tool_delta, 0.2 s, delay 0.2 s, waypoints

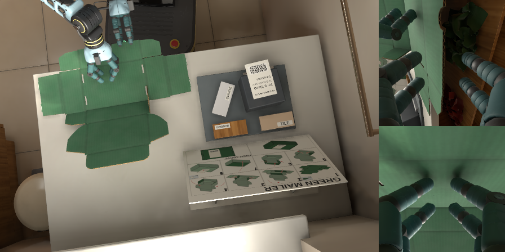R -272 1306 322, 9 84 -53, 99 0 17, 19, tips 19 -17 131, 19 18 131, -19 17 131, -19 -17 131. L -213 1326 448, 15 46 -87, -8 89 46, 46, tips 19 31 131, 19 -31 131, -19 -31 131, -19 31 131. Base. Camera 2134, 0 99 12, 100 0 0

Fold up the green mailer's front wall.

R509499506500501500553t501474499i500529499m500515500r500485500 L500487535517500500483t500491500i500508500m500507500r500492500 B500500500
